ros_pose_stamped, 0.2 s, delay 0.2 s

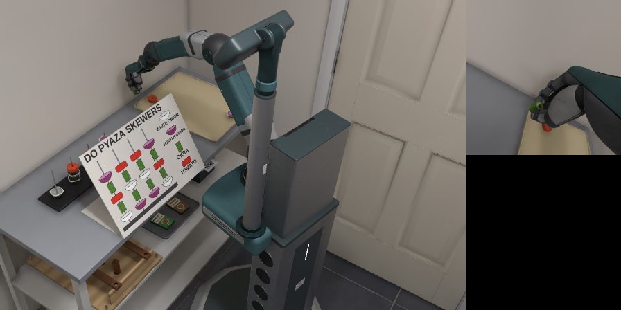R 716 9 148, 1 0 -100, 100 -1 1, 9, tips 15 33 125, 22 60 126, 4 54 125. Base. Camera -736 985 1345, 52 -55 -66, -70 -72 5
pose: {position: {x: 0.7157, y: 0.0089, z: 0.1479}, orientation: {x: 0.709, y: 0.705, z: 0.001, w: 0.003}}
gripper: {position: 0.0092}
thumb: {thumb_x: 0.0150, thumb_y: 0.0327, thumb_z: 0.1246}
index: {index_x: 0.0216, index_y: 0.0597, index_z: 0.1256}
middle: {middle_x: 0.0043, middle_y: 0.0541, middle_z: 0.1250}
base: {forward: 0.0000, left: 0.0000, turn_left: 0.000}

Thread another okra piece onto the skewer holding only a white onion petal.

pose: {position: {x: 0.6824, y: 0.1127, z: 0.1604}, orientation: {x: 0.650, y: 0.760, z: 0.001, w: -0.001}}
gripper: {position: 0.0000}
thumb: {thumb_x: 0.0170, thumb_y: 0.0417, thumb_z: 0.1216}
index: {index_x: 0.0203, index_y: 0.0530, index_z: 0.1237}
middle: {middle_x: 0.0045, middle_y: 0.0513, middle_z: 0.1238}
